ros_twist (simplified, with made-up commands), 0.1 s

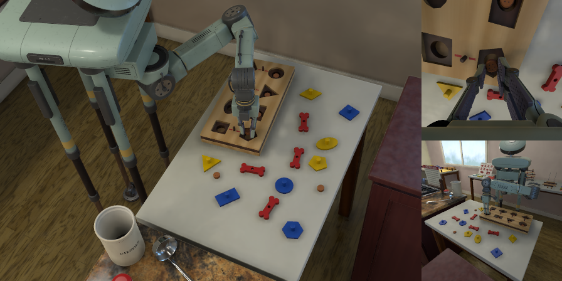R 569 -99 77, 0 1 -100, 100 6 0, 21. Base. Camera 850 -1255 1501, -22 59 -78, 97 22 -10

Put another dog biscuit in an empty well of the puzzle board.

twist: {linear: {x: -0.001, y: -0.001, z: -0.028}, angular: {x: 0.00, y: 0.00, z: 0.00}}
gripper: {position: 0.016}
cmd_vel: {linear: {x: 0.000, y: 0.000}, angular: {z: 0.00}}
